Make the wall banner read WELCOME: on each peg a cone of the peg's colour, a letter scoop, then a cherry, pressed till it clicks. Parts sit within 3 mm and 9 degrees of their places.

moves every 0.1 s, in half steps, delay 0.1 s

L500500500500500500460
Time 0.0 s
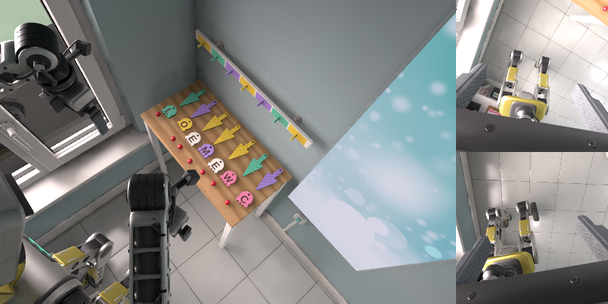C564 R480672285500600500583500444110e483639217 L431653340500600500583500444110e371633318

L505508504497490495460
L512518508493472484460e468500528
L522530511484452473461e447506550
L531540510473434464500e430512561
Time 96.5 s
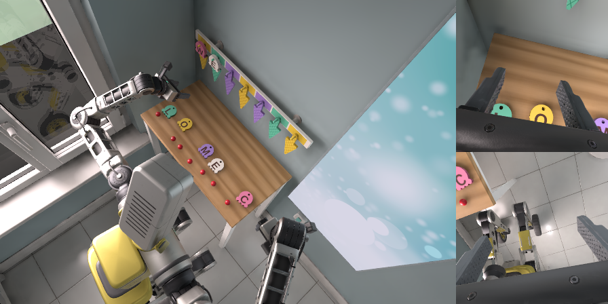C564 R552726280500600500555500416110e528693215 L473754437551575543564500424067e386750396

L441580495461500548500
L444584496461500548500
L449586496463500544500
L459584496467500539500
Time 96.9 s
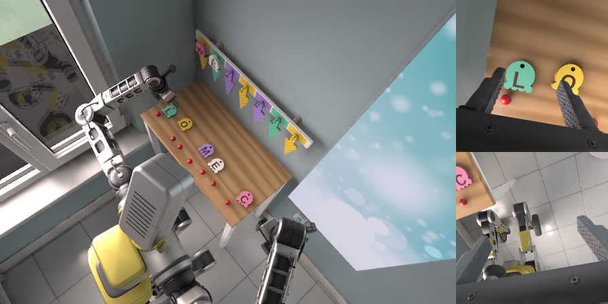C564 R552726280500600500555500416110e528693215 L461771436520596517564500423067e390749399

L472574496475498530500
L486554498485500519500
L494532499491500512500
L499512498
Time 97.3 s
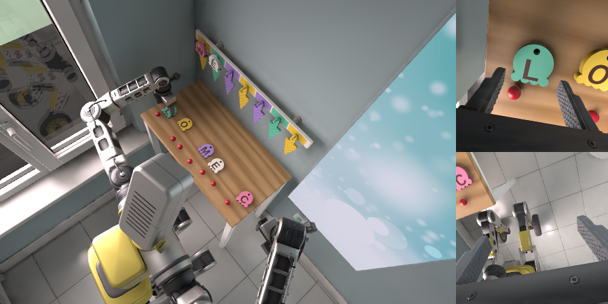C564 R552726280500600500555500416110e528693215 L456785436501600501564500423067e394750401

hold
L500500500
hold
L500504500
L500516500
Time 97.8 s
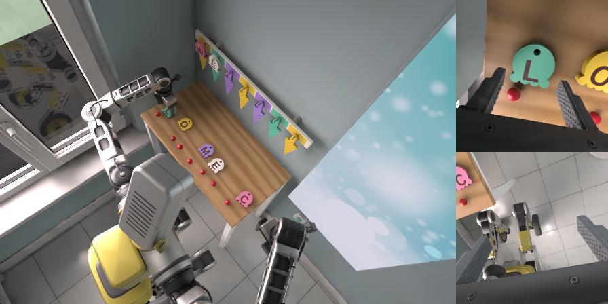C564 R552726280500600500555500416110e528693215 L456786436500600500564500424067e395750402

L500528500
L500534500
L500530500
L500522500
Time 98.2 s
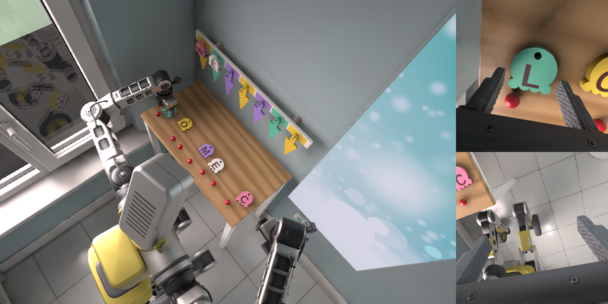C564 R552726280500600500555500416110e528693215 L456791436500600500564500424067e394750401

L500514500
hold
hold
L501500502500500500460
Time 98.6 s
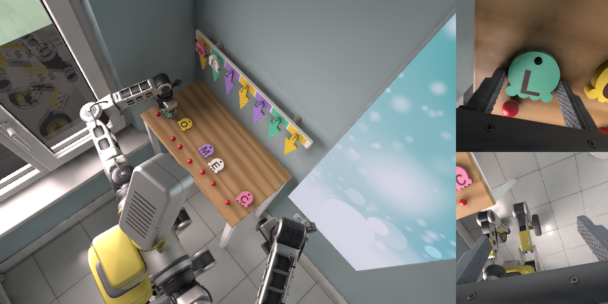C564 R552726280500600500555500416110e528693215 L456794435500600500564500424067e393751401

L501500502500500500460
L500500500500500500460
L500500500500500500490
L500498500500500500490
L503480500503500498490
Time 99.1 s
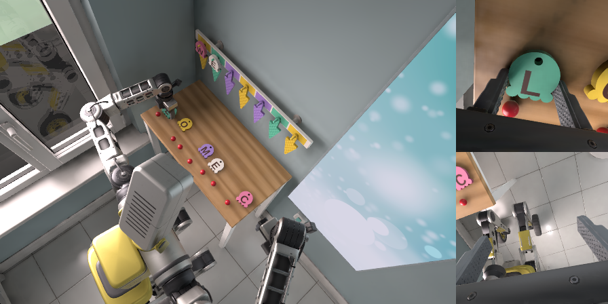C564 R552726280500600500555500416110e528693215 L456794436500600500564500424057e393751401

L506454501505500494500
L520430497515500483500
L538414493525500470500
L554412491532500463500
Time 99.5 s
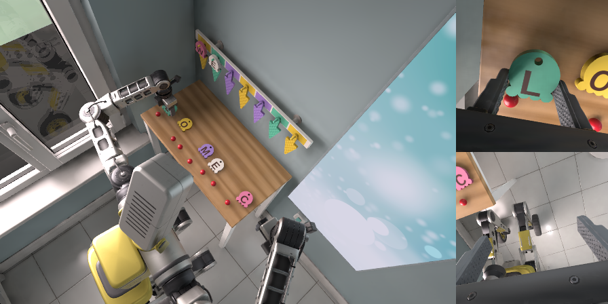C564 R552726280500600500555500416110e528693215 L458786436506600505564500424057e393750401

L563420489532500460500
L567430488534500459500
L569434487535500457500
L569436487535500457500
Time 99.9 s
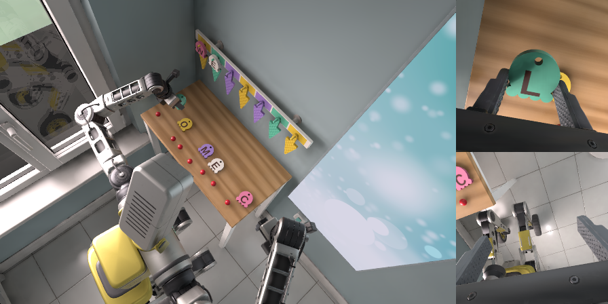C564 R552726280500600500555500416110e528693215 L470768433534590529565500424057e389749398

L569436487535500457500
L569436487535500457500
L569436487535500457500
L570434489535502457500
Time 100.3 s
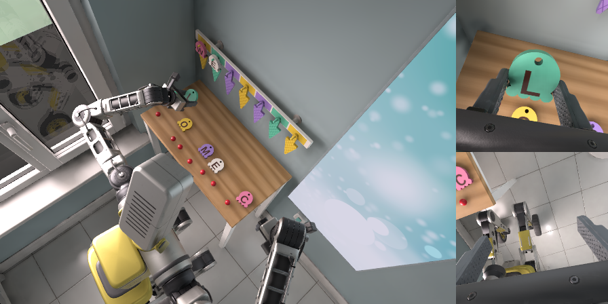C564 R552726280500600500555500416110e528693215 L485754431558564550565500424057e388749397

L571432488537502459500
L573430489535500460500
L574426491534500459500
L569428497530500464500
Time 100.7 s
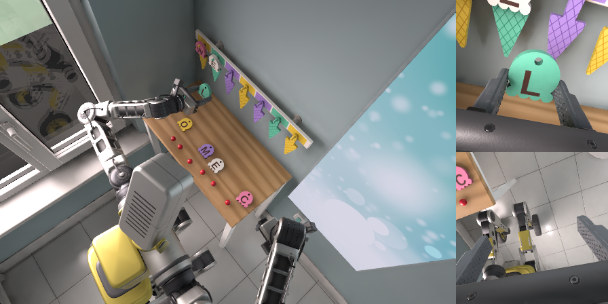C564 R552726280500600500555500416110e528693215 L501740428573529562565500424057e394749401

Re501500502 L561432506525500470500e555496525
L547452512515500481500
L531472514508500491500
L517492512
